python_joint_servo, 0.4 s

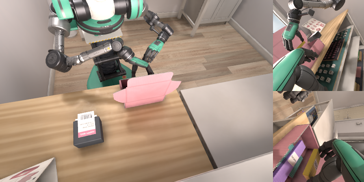R joints 82 22 -61 105 43 -69 -20, 591 66 873, 61 -10 -78, 17 99 0, 69, tips 16 -4 125, 21 81 125, 4 78 125, -13 75 122, -27 77 109. L joints -11 41 27 137 95 -66 -45, 398 201 803, 22 -36 -91, -45 79 -42, 96, tips 15 10 124, 21 -104 124, 4 -105 125, -12 -105 122, -28 -102 104. Torso joints 123. Base. Camera 963 -161 1447, -47 25 -84, 39 92 5
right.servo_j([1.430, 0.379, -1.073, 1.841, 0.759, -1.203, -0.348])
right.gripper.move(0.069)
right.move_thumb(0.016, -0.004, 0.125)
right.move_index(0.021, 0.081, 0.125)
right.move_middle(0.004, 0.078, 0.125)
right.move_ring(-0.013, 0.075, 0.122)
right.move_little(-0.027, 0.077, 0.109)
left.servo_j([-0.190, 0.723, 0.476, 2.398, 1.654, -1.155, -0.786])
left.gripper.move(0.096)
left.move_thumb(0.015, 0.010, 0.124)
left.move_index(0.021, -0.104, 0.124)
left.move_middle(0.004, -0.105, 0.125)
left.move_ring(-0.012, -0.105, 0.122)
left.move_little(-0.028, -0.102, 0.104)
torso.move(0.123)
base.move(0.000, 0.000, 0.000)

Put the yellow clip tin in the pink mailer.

right.servo_j([1.394, 0.389, -1.101, 1.831, 0.724, -1.153, -0.347])
right.gripper.move(0.054)
right.move_thumb(0.016, 0.011, 0.127)
right.move_index(0.020, 0.068, 0.124)
right.move_middle(0.004, 0.076, 0.125)
right.move_ring(-0.012, 0.075, 0.122)
left.servo_j([-0.188, 0.723, 0.477, 2.398, 1.655, -1.155, -0.785])
left.move_thumb(0.015, 0.011, 0.123)
left.move_little(-0.028, -0.104, 0.103)
